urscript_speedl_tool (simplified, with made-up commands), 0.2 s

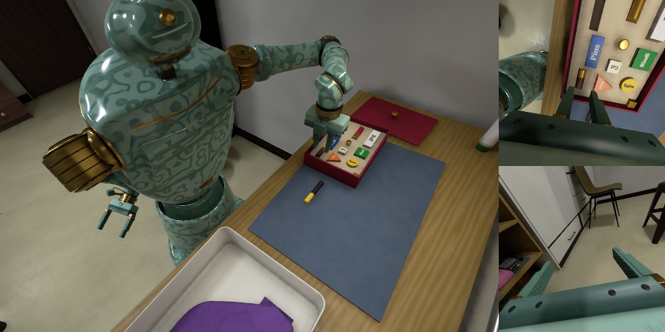R -639 870 471, -33 28 -90, -93 4 36, 110. L 176 543 552, 0 100 0, 77 0 -63, 28. Base. Camera 1367, -7 74 66, 100 9 0

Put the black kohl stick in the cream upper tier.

right: speedl(in_tool([0.000, 0.000, 0.000, 0.00, 0.00, 0.00]), a=5)
right: rq_move(0)
left: speedl(in_tool([-0.186, 0.078, 0.003, -0.01, 0.00, 0.06]), a=5)
left: rq_move(189)
set_base([0.000, 0.000, 0.00])
